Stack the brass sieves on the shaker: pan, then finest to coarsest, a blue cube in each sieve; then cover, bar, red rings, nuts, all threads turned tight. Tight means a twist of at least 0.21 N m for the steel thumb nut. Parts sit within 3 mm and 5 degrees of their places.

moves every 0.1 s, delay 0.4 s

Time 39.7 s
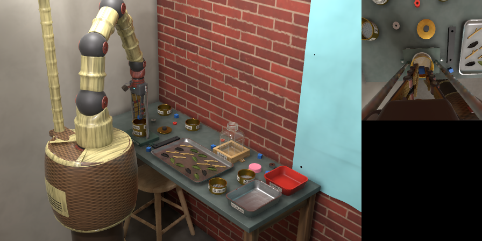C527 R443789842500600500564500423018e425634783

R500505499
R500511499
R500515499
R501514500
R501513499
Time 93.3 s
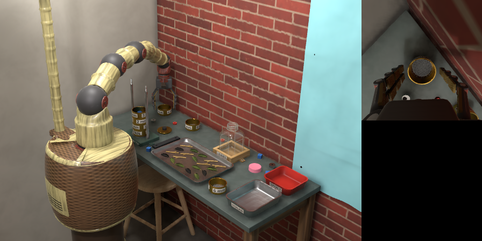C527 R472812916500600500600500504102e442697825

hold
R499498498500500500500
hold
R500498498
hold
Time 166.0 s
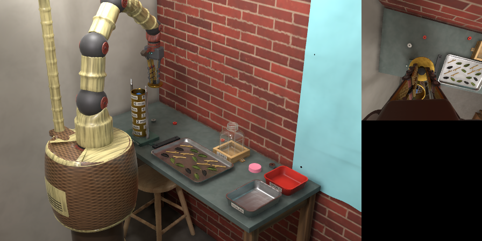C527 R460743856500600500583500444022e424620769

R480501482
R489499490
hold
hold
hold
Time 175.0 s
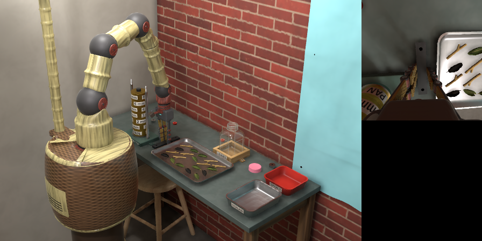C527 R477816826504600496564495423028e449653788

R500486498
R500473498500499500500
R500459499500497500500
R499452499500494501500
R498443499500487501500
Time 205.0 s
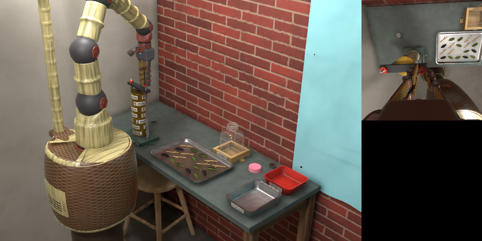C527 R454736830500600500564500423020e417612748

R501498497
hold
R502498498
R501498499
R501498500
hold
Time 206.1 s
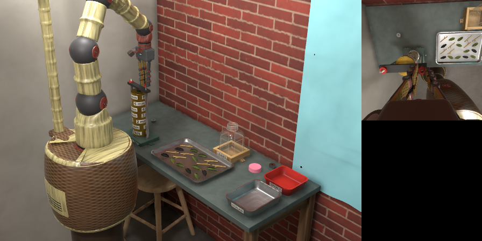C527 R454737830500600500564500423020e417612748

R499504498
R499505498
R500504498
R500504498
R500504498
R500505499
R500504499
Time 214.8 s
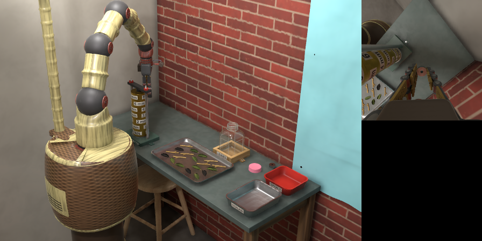C527 R450767877500600500491500600027e425635790

R477441469499464500500
R477460469499468500500
R479483472499474501500
R486506482499484501500
R494516493499493501500
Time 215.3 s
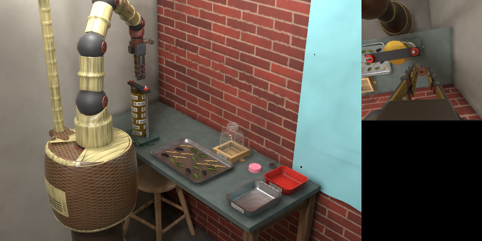C527 R441739865500600501439500579027e418620773

R499514498
hold
hold
hold
hold
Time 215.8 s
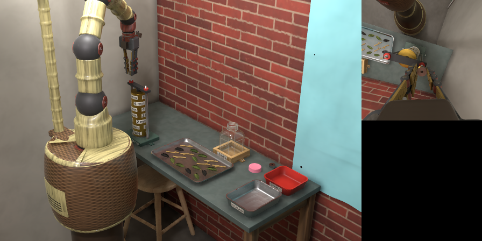C527 R433732854500600500414500551027e414615762

hold
R500501499
R500503498
R500504497
R500504497
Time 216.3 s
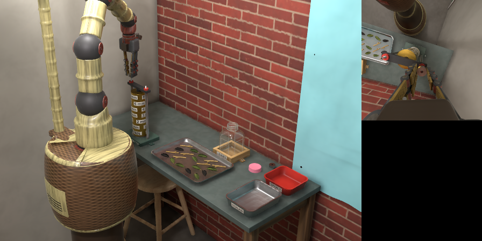C527 R433734854500600500414500551027e414615762

R500504498
R500505498
R500505499
R500503499
hold
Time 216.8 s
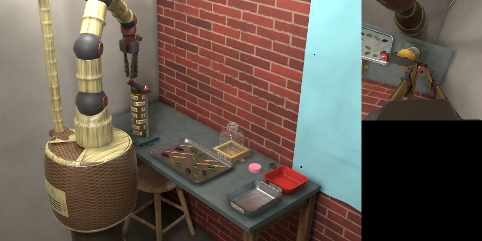C527 R433736854500600500414500551027e414616763

R500498498
hold
hold
hold
hold
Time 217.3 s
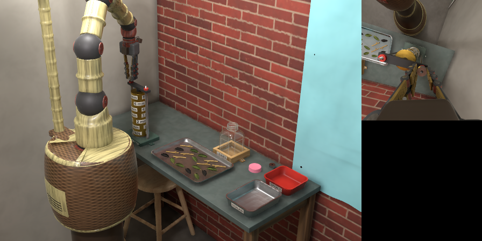C527 R433738854500600500414500551027e414617764

hold
R500498498501524500500
R500498498501549500500
R500498498501563500500
R500498498500563501500
R500498498500563501500
R500498498501564500500
R501498497501564500500
R501498497501564501500
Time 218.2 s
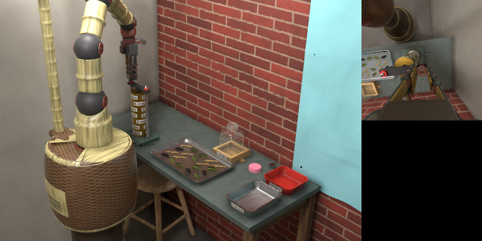C527 R433738854500600500452500588027e414616764

R501498497501564501500
R500498497500564500500
R500498497500563500500
R500498496500563501500
R500498496500564501500
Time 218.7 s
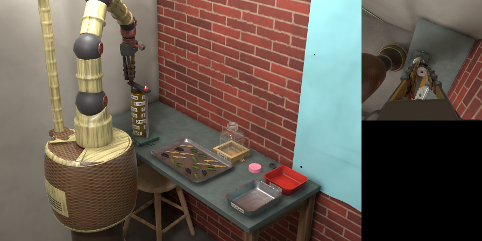C527 R433738854500600501565500576027e414616763

R500498496500564501500
R499497496500563501500
R499497496500563501500
R499497496500564501500
R499497496501564501500
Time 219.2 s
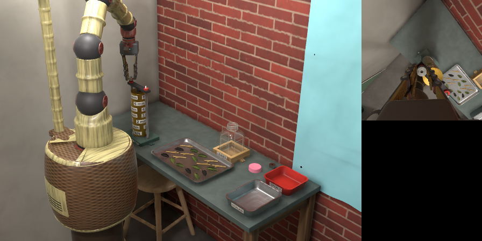C527 R433738854501600501597500476027e414616763

R499497497501564501500
R499497497501563501500
R499497497501563501500
R499497497501564501500
R499497497501564501500
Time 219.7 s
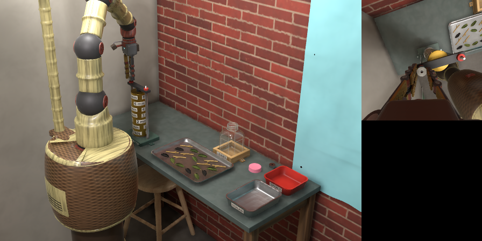C527 R433738854501600500533499406027e414616764

R499497498501564501510
R499497498501563501500
R499497498501559501500
R499497498500539500500
R499497498500517500500
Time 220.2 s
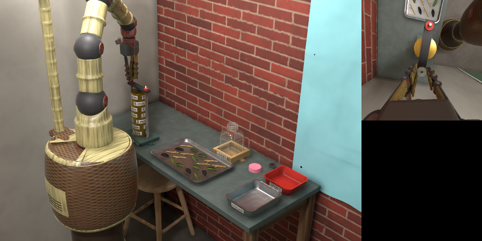C527 R433738854500600500423500436027e414616764

hold
hold
hold
hold
hold
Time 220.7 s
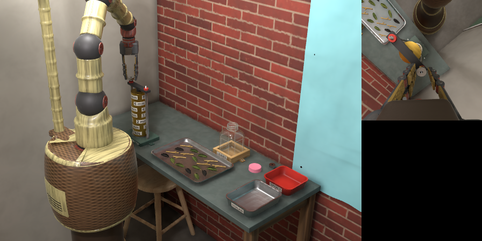C527 R432738854500600500400500499037e414616764

R500498499500477500500
R500498499500454500500
R500499499500441500500
R500499498500440500500
R500498498500440500500
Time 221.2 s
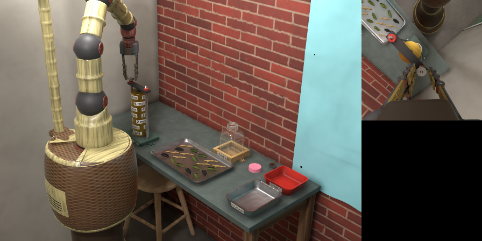C527 R433738854500600500401500489037e414616764

R500498498500440500500
R500498498500440500500
R500499498500440499500
R500498498500440499500
R500498498500440500500
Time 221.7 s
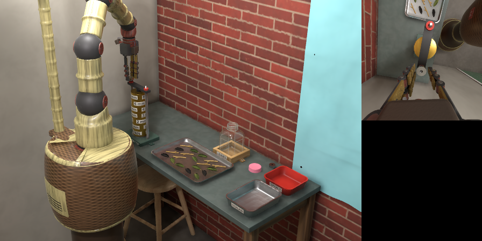C527 R433738854500600500449500414037e414616764

R500498499500440500500
R500498499500440500500
R500498499500440500500
R500498498500440500500
R500498498500440499500
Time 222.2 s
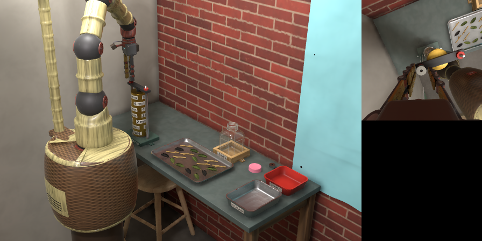C527 R433738854500600500558500418037e414616764

R500498498500440499500
R500498498500440499500
R500499498500440500500
R500499499500440500500
R500498499500440500500
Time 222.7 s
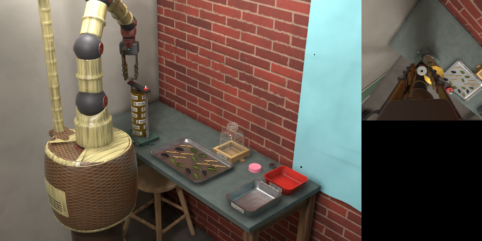C527 R433738854500600500600500498037e414616764

R500498499500440499500
R500498498500440499500
R500498498500440500500
R500498498500440500500
R500499498500440500500
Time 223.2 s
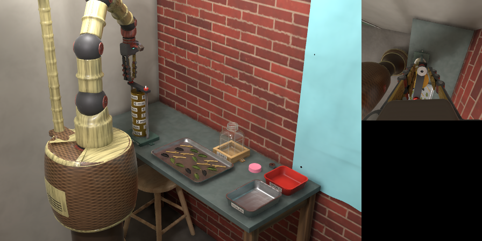C527 R433738854500600500543500590037e414616764

R500499498500440499500
R500499498500440500500
R499499499500443500487
R500499499500463500500
R500498499500484500500
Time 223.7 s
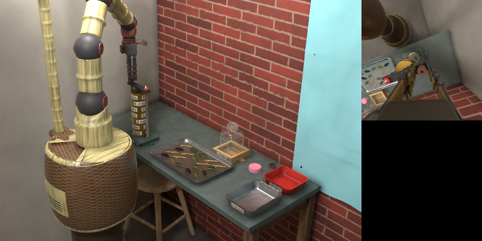C527 R433738854500600500444500583037e414616764

R500498498
hold
hold
hold
hold
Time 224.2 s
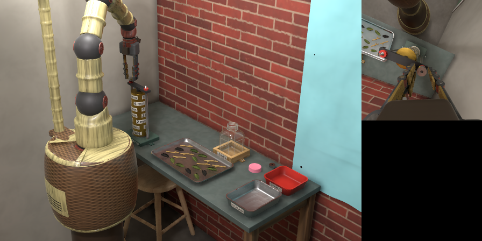C527 R433738854500600499409500541037e414617764

R500498498501505500494
R500498498501525500500
R500498498500548500500
R500498498500561500500
R500498498500564500500
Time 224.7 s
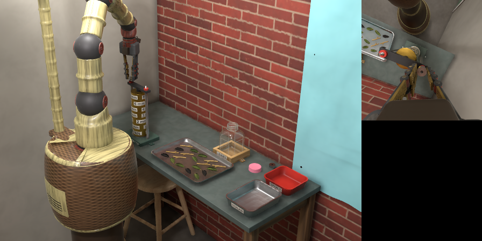C527 R433738854500600500410500543028e414616764

R500498498500565500500
R501498498500565501500
R501498498500565501500
R501498497500565500500
R501498497500565500500
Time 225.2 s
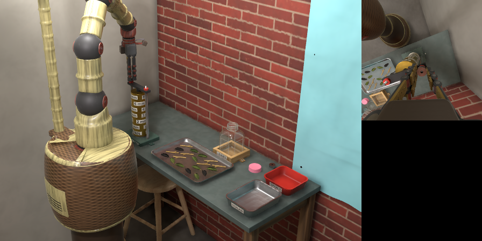C527 R432738854500600500485500599027e414616764

R501498497500565500500
R500498496500565500500
R500498496500564500500
R500498496500564501500
R500498496500565501500
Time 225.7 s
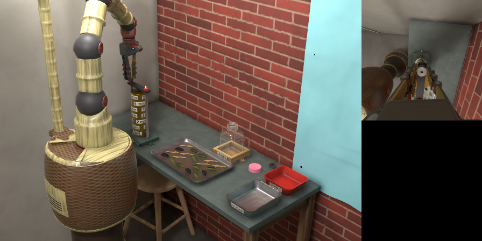C527 R433738854500600500576500565027e414616764

R500498496500565501500
R499498496500565501500
R499498496500565501500
R499498496500565501500
R499498496500564501500
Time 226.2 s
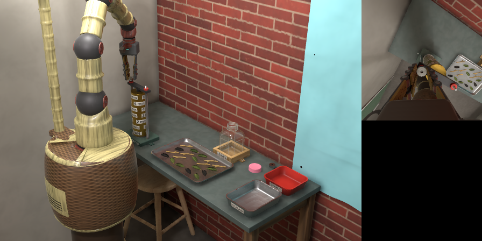C527 R433738854500600500592500460027e414616764

R498498497500564501500
R498498497500565501500
R498498497501565501500
R498497497501565501500
R498497498500565501510
